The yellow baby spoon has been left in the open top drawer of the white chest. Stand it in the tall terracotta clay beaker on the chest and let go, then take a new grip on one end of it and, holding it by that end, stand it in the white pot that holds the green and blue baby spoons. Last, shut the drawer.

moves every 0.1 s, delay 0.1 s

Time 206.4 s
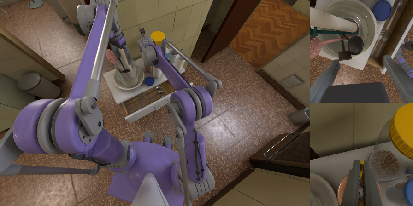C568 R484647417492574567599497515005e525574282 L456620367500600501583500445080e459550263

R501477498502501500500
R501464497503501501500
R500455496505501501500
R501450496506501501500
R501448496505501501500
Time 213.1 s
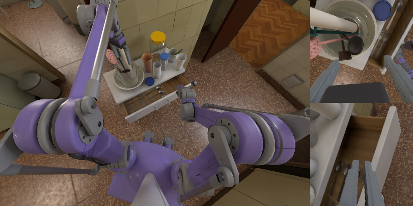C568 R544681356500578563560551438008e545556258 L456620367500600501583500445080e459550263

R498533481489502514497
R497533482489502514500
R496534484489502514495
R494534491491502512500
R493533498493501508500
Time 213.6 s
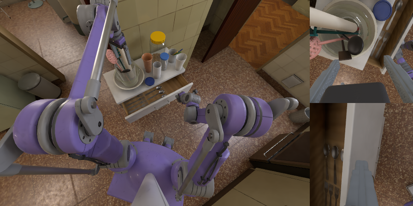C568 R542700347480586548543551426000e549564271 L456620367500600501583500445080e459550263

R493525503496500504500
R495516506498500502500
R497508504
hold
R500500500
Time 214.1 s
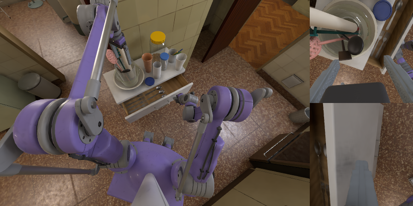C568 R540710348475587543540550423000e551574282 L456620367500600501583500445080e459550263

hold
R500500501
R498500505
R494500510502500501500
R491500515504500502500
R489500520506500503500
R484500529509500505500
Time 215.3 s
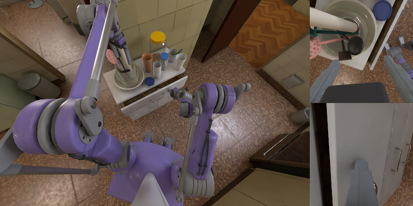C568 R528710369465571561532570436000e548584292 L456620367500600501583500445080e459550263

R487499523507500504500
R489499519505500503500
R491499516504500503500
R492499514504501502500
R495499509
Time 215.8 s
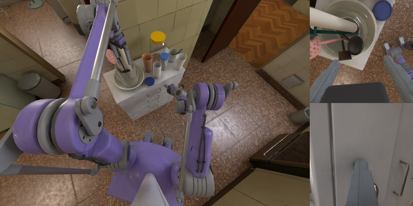C568 R521710381461561569527579445000e546591296 L456620367500600501583500445080e459550263

R498499503501500501500
hold
hold
R500499501
R499499502
R498499503
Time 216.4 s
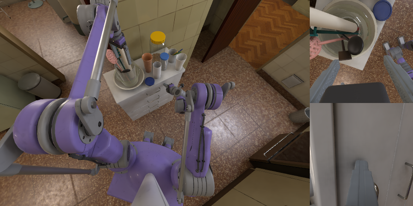C568 R520710383460560570526580446000e546592297 L456620367500600501583500445080e459550263

R498499504
R498499504
R498499504
R500500500
hold
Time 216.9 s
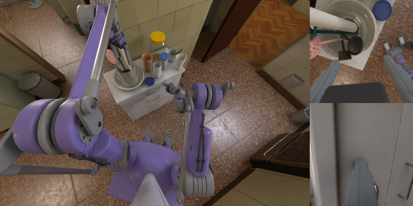C568 R520710384460560570526580446000e545592297 L456620367500600501583500445080e459550263

hold
hold
hold
hold
R504497493500500500510
R509493485500500500519
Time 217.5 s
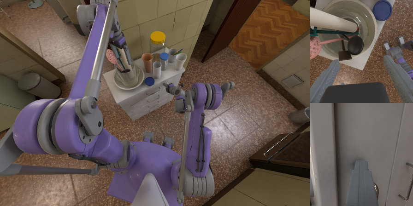C568 R520710383460559570526581447000e546592297 L456620367500600501583500445080e459550263

R513486478
R514479475500500500530
R513476477
R510476482500500500517
R507480488
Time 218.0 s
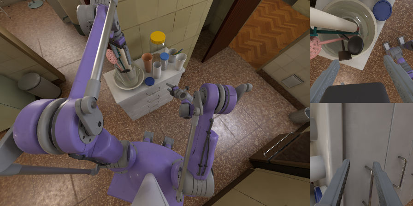C568 R527700371460559570526581447047e549582290 L456620367500600500583500445080e459550263

R504486492
R502493496
hold
hold
hold
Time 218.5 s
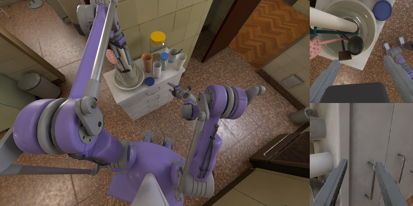C568 R528695368460559570526581447050e550576285 L456620367500600501583500445080e459550263

hold
hold
hold
hold
hold
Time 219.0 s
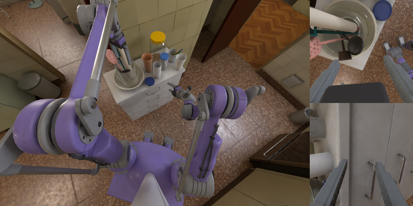C568 R528695368460559570526581447050e550576285 L456620367500600501583500445080e459550263

hold
hold
hold
hold
hold
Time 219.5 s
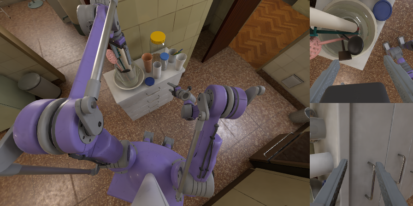C568 R528695368460559570526581447050e550576285 L456620367500600501583500445080e459550263

done
